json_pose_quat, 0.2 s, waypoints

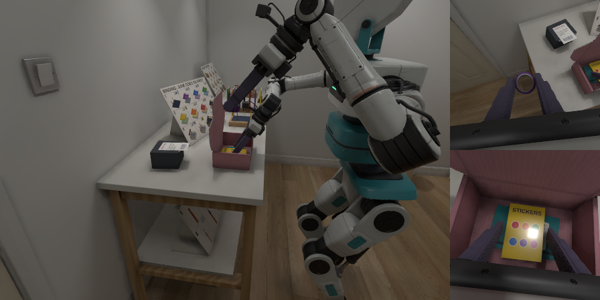R 516 -11 835, 55 0 -84, 0 -100 0, 87. L 484 357 1136, 63 -11 -77, -18 -98 0, 39. Base. Camera 407 957 1289, 14 -89 -42, -99 -16 1
{"right": {"position": [0.516, -0.011, 0.835], "rotation": [0.000, -0.958, -0.002, -0.285], "gripper": 0.087}, "left": {"position": [0.484, 0.357, 1.136], "rotation": [0.029, 0.936, -0.084, 0.339], "gripper": 0.039}, "base": [0.000, 0.000, 0.000]}

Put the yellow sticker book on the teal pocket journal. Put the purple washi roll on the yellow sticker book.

{"right": {"position": [0.516, -0.013, 0.859], "rotation": [0.001, -0.959, -0.002, -0.283]}, "left": {"position": [0.485, 0.337, 1.124], "rotation": [0.033, 0.936, -0.096, 0.336], "gripper": 0.022}}
